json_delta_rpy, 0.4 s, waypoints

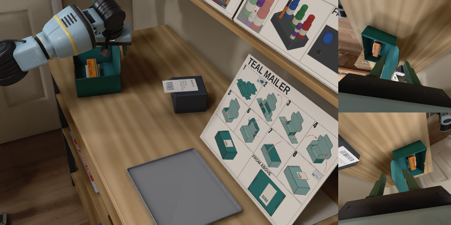R 687 -187 1027, 7 51 -86, -99 16 1, 49. L 684 192 1029, 10 -51 -85, 98 18 1, 50. Base. Camera 598 -1407 1667, 17 79 -59, 98 -21 0

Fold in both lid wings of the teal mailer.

{"right": {"position": {"x": -1.0, "y": 29.4, "z": -45.0}, "rotation": {"roll": 0.0, "pitch": 0.0, "yaw": -0.5}}, "left": {"position": {"x": 4.1, "y": -21.2, "z": -44.9}, "rotation": {"roll": 0.1, "pitch": -0.2, "yaw": -0.1}}, "base": {"forward": 0.1, "left": 0.0, "turn_left": 0.0}}
